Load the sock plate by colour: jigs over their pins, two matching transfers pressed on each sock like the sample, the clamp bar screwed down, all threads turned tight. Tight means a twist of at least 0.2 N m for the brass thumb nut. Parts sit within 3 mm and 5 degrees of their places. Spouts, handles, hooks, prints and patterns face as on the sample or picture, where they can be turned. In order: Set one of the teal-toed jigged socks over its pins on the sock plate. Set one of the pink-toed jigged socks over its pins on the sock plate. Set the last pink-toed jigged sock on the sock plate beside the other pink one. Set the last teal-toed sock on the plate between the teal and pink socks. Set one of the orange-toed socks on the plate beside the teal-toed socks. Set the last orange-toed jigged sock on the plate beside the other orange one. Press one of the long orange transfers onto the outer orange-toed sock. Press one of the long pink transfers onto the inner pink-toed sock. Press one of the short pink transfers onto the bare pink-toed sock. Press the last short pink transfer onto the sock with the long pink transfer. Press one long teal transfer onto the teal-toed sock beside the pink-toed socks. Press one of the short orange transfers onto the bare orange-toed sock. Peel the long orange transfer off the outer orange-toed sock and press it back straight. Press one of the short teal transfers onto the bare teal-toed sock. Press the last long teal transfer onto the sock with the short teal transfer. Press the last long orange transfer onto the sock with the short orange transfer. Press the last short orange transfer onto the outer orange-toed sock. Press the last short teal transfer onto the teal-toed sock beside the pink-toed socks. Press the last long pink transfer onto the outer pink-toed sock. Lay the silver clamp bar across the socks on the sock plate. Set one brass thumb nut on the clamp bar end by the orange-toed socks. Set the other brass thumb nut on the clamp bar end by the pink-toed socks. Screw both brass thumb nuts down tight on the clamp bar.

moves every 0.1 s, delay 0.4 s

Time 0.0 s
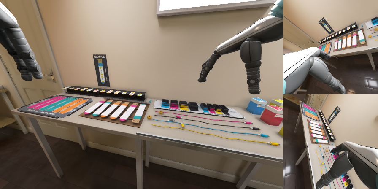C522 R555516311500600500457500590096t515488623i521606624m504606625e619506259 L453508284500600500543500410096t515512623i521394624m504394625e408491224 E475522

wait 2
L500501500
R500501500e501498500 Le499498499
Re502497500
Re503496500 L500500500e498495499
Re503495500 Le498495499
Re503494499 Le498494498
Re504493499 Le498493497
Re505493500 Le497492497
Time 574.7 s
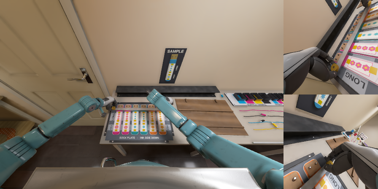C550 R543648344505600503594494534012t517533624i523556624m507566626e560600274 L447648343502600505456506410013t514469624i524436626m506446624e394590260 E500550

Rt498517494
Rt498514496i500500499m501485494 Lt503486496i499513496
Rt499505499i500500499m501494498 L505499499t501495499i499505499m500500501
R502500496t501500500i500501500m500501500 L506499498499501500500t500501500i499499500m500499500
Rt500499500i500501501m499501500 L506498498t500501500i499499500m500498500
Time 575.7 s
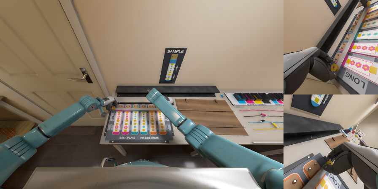C550 R543647343505600503596495529016t517531624i524557625m505568626e559600275 L447648343501600505455505411017t514471624i523434626m506445624e394590261 E500550

Ri499507500m501498499 Li501500500m501489500
Rt499499500i499502500 Lm500499500
hold
L500500500500499500500t501499500i500502499m500501500
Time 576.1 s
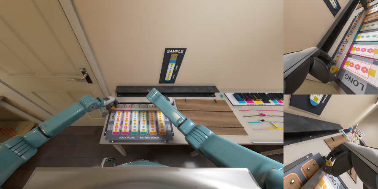C550 R543647343505600502596495528028t517526624i524566625m505572626e558600275 L448647343502600505455505411030t514476624i523429625m506434625e393590261 E500550

R500501500500497500500t500502500i500501500 L500501500500496499500
R500502500500492500500t500508499i500498500m500497499 L500502500500491499500t501495499i499504499m500501499
R500502499500478500500t499500500m500499500e524505491 L501502500500477500500t500501500i500499500m500500501
R501501499500464500500t500505499m500498500 L501501500500462501500t500495499i500501500m500502500
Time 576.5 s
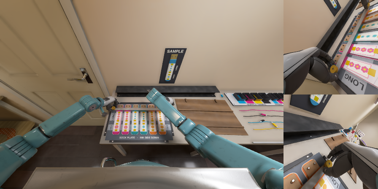C550 R543647343505600502596495528031t516524624i523571625m506570625e558600275 L448647343502600505455505411032t515476624i524430626m506429625e394590261 E500550

R501501499500454500500t500497501i500499501m501501501 L501500500500451500500t501489498i500503500m500505499
R501500500500449500500e556497485 L500499500500445500500t501484496i499507498m500507497e552529498
R501500500500447500500t499497500 L500499501500443501500t501488497i499505499m500505498
R501501500499447501500 L500498503501444502500t501505501i500497501m500499502
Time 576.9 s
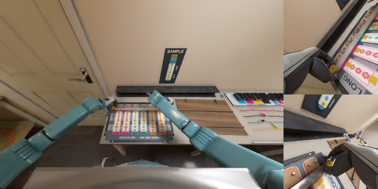C550 R543648343505600503583494556026t515527624i523569625m506568625e568602271 L448648343501600505485505401030t515475624i524432625m506429625e401597258 E500550

R501501500499447501500t500499500e551474497 L501498502501450502500m500503502
R500500500500448501500t500502500i500497500m500498500 L502498501500458501500t504501501i500498501m500499502
R500499501500453501500t500508500i500494500m500495500 L501500501500474501500t502489498i500505499m500502499
R501499501500461501500t500507500i500494500 Lt502480495i499510498m500505497
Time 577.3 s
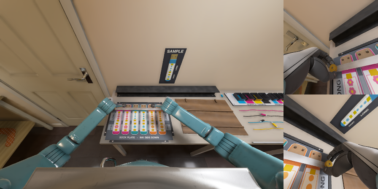C550 R543648343502600505532494595029t515525624i523569626m507569625e585600267 L448648343498600504552504415020t512469623i523435624m506435623e417605258 E500550

R501498502500477501500t500499500i500494500m500495500 L499500500500505500500t502481495m500507497
Ri500495500m500495500 L499500500500514500500t501486496i499506498m500505498
R501499503500506501500t498505499i500497499m499498499 L499500500500519500500t501485495i499508497m499506498e477501492
R501500502500514500500t500516496i499495498m499497498 L499500500500520500500t501483494i499509497
